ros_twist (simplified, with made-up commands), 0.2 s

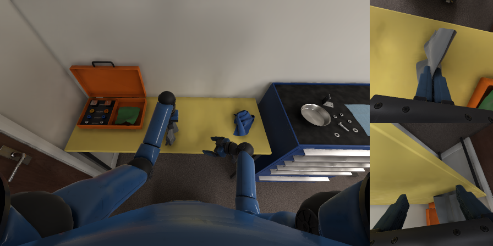R 471 -143 64, 41 63 -66, -84 54 0, 90. L 558 82 143, 0 1 -100, 1 100 1, 7. Base. Head 0 57. Camera 100 0 887, 54 0 -84, 0 -100 0

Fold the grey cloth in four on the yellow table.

right_twist: {linear: {x: 0.000, y: 0.000, z: 0.000}, angular: {x: 0.02, y: -0.01, z: 0.01}}
right_gripper: {position: 0.090}
left_twist: {linear: {x: 0.001, y: -0.099, z: 0.011}, angular: {x: 0.12, y: -0.01, z: 0.00}}
left_gripper: {position: 0.007}
cmd_vel: {linear: {x: 0.000, y: 0.000}, angular: {z: 0.00}}
head: {pan: 0.00, tilt: 0.00}
